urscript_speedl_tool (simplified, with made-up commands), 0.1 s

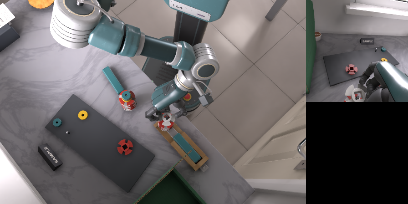R 38 850 171, 8 91 -41, -98 1 -18, 29, tips 17 17 107, 16 78 108, 6 44 63, -10 43 56, -22 41 51. Camera 981, -1 97 25, 100 1 0

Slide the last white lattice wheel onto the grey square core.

speedl(in_tool([-0.017, 0.001, 0.035, 0.00, 0.00, 0.00]), a=5)
rq_move(219)
set_thumb([0.000, 0.000, 0.000])
set_index([0.000, 0.000, 0.000])
set_middle([0.000, 0.000, 0.000])
set_ring([0.000, 0.000, 0.000])
set_little([0.000, 0.000, 0.000])
